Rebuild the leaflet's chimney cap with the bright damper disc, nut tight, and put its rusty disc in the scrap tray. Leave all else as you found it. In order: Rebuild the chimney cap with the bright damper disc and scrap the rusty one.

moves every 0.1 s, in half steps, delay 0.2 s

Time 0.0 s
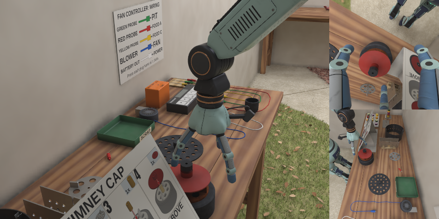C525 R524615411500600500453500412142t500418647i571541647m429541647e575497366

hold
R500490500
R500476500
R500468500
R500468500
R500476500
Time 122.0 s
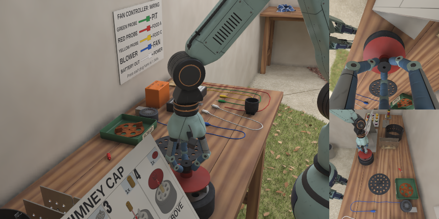C525 R511623420500600500417500555028t500478646i520510646m481511646e575502431

hold
R500500500500454500500t500498500i501502500m498501500
R500500500500408500500i502502500m498501500
R500500500500392500500t500498500
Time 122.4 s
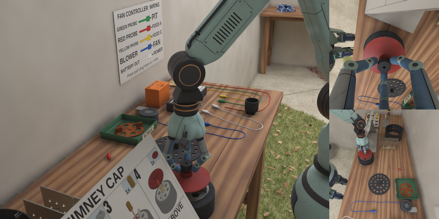C525 R511623420500600500417500555035t500475646i522512646m478512646e575502431

R500500500500392500500t500498501
R500500500500390500500i501501501
R500500500502390499500m500501500
R500500500502390499500
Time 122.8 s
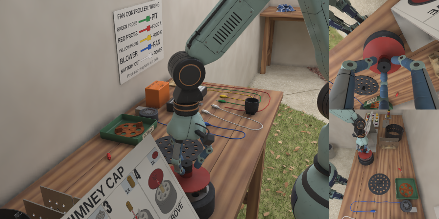C525 R511623420500600500402500478039t500473646i524513646m476513646e575502431

R500500500500390500500
R500500500500390500500
R500500500501390502500
R500500500500390500500
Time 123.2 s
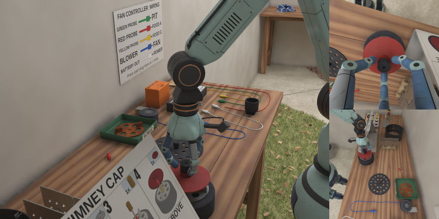C525 R511623420500600500450500413040t500472647i525514647m476514646e575502431

R500500500500390500500
R500500500500392500500
R500500500501392502500
R500500500501390502500
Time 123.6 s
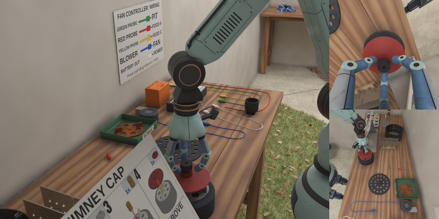C525 R511623420500600500530500405040t500472647i525514647m476514646e575502431

R500500500502390499500t500505500i495497500m504497500
R500500500502392499500
R500500500500400500500t500505500i495497500
R500500500500436500500t500505500i495497500m504498500
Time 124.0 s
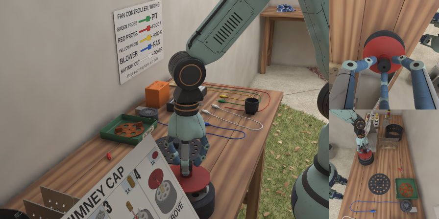C525 R511623420500600500590500457036t500474647i523513647m478513646e575502431

R500500500500484500500t500505500i495497500m504498500
R500500500500542500500t500500499i499499499m504498500
R500500500500588500500t500506497i492495496m506497497
R500500500500606500500t500515493i481489489m516490491
